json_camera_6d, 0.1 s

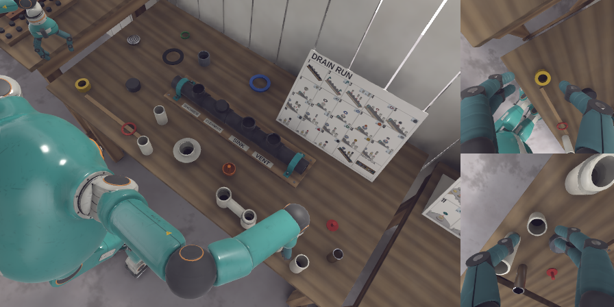R 156 261 1000, 1 45 89, -12 -89 44, 57, tips 0 -38 146, 12 36 147, -12 36 147. L -646 -385 1242, 0 45 89, 93 -33 17, 71, tips 0 44 145, 12 -44 146, -12 -44 147. Base. Camera 1101, 1 -45 -89
{"right": {"position": [0.156, 0.261, 1.000], "rotation": [-0.993, 0.110, -0.045, -0.118, -0.888, 0.444], "gripper": 0.057, "thumb": [0.000, -0.038, 0.146], "index": [0.012, 0.036, 0.147], "middle": [-0.012, 0.036, 0.147]}, "left": {"position": [-0.646, -0.385, 1.242], "rotation": [-0.371, -0.827, 0.423, 0.929, -0.332, 0.165], "gripper": 0.071, "thumb": [0.000, 0.044, 0.145], "index": [0.012, -0.044, 0.146], "middle": [-0.012, -0.044, 0.147]}, "base": [0.000, 0.000, 0.000]}

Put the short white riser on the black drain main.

{"right": {"position": [0.155, 0.261, 1.000], "rotation": [-0.993, 0.110, -0.046, -0.119, -0.888, 0.445], "gripper": 0.057, "thumb": [0.000, -0.038, 0.146], "index": [0.012, 0.037, 0.147], "middle": [-0.012, 0.037, 0.147]}, "left": {"position": [-0.647, -0.385, 1.243], "rotation": [-0.371, -0.827, 0.422, 0.929, -0.330, 0.168], "gripper": 0.072, "thumb": [0.000, 0.045, 0.145], "index": [0.012, -0.044, 0.146], "middle": [-0.012, -0.044, 0.147]}, "base": [0.000, 0.000, 0.000]}
